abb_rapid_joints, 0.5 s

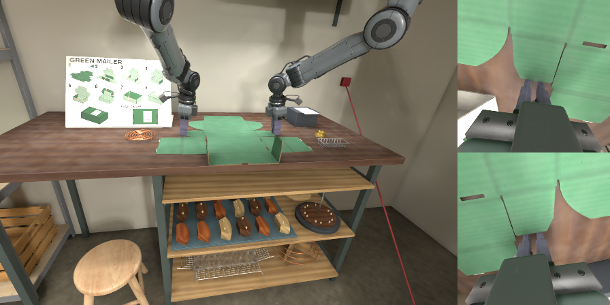R joints 13 9 -45 59 -16 -64 -35, 400 -117 15, 8 -13 -99, 100 4 8, 14. L joints 4 18 -22 66 -20 -59 -52, 402 283 15, 8 12 -99, -100 5 -7, 14. Torso joints 712. Base. Camera -468 256 336, 89 -17 -43, -16 -98 6
T_ROB_R: MoveAbsJ [13.4,8.8,-44.6,59.2,-16.2,-63.6,-34.7], vmax, fine, tool0;
T_ROB_R: g_MoveTo 14.0;
T_ROB_L: MoveAbsJ [4.1,18.0,-22.2,65.5,-20.4,-59.3,-52.5], vmax, fine, tool0;
T_ROB_L: g_MoveTo 13.8;
Set_torso [712.3];
Set_base [0.0,0.0,0.0];

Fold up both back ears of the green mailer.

T_ROB_R: MoveAbsJ [8.4,12.1,-42.5,70.5,-16.4,-62.1,-32.2], vmax, fine, tool0;
T_ROB_R: g_MoveTo 14.3;
T_ROB_L: MoveAbsJ [-2.2,17.6,-15.1,75.3,-24.4,-57.9,-50.6], vmax, fine, tool0;
T_ROB_L: g_MoveTo 13.9;
